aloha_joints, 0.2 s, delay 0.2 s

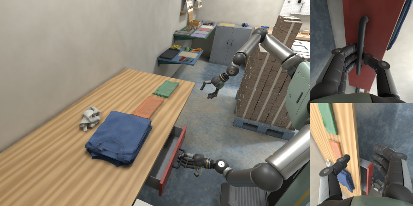R joints 122 40 -125 125 -60 -21 -12, 576 -196 1001, 57 0 -82, -82 -1 -57, 57, tips 0 -38 145, 23 37 147, 0 37 147, -23 37 147. L joints 51 43 -122 87 66 -37 -112, 622 258 773, 98 -4 -21, 21 0 98, 0, tips 0 3 142, 23 -4 145, 0 -6 146, -23 -5 145. Torso joints 724. Base. Camera 533 983 1635, 29 -78 -55, -93 -36 3
[0.887, 0.755, -2.131, 1.520, 1.153, -0.644, -1.952, 0.00, 0.000, 0.003, 0.142, 0.023, -0.004, 0.145, 0.000, -0.006, 0.146, -0.023, -0.005, 0.145, 2.136, 0.706, -2.180, 2.174, -1.046, -0.372, -0.204, 0.45, 0.000, -0.038, 0.145, 0.023, 0.037, 0.147, 0.000, 0.037, 0.147, -0.023, 0.037, 0.147, 0.724, 0.000, 0.000, 0.000]

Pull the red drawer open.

[0.753, 0.820, -2.035, 1.634, 1.246, -0.576, -2.119, 0.00, 0.000, -0.018, 0.129, 0.023, 0.009, 0.138, 0.000, 0.008, 0.139, -0.023, 0.010, 0.138, 2.136, 0.707, -2.180, 2.175, -1.046, -0.374, -0.203, 0.46, 0.000, -0.038, 0.145, 0.023, 0.037, 0.147, 0.000, 0.037, 0.147, -0.023, 0.036, 0.147, 0.724, 0.000, 0.000, 0.000]
